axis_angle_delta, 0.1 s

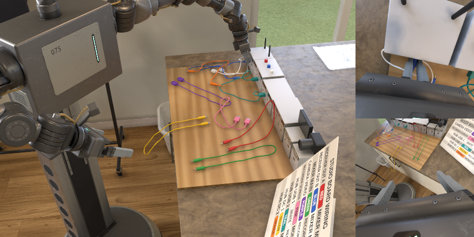R 432 -144 357, 4 75 -66, 100 -6 0, 110. L 242 881 64, 19 18 -96, 69 -73 0, 11. Base. Camera 1078 -603 1028, -52 59 -62, 77 63 -6

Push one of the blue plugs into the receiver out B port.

right position: 0.0 0.0 0.0
left position: 0.0 0.0 0.0; rotation: 0.91 -0.41 0.07 0.1; gripper: 0.1
base: 0.0 0.0 0.0
